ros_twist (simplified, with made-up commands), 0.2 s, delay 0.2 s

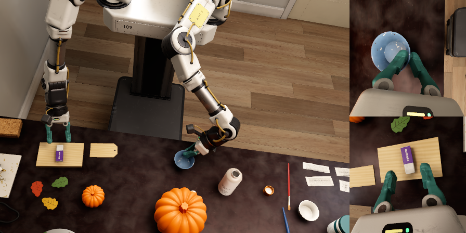R 542 -284 60, 61 12 -78, 22 -98 2, 44. L 519 162 35, 14 -56 -81, -91 24 -33, 2. Camera 1098 3 1126, -55 8 -83, -7 99 14

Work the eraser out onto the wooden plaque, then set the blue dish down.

right_twist: {linear: {x: -0.054, y: 0.003, z: 0.138}, angular: {x: 0.00, y: 0.00, z: 0.00}}
right_gripper: {position: 0.044}
left_twist: {linear: {x: 0.000, y: -0.002, z: -0.005}, angular: {x: 0.00, y: 0.00, z: 0.00}}
left_gripper: {position: 0.014}
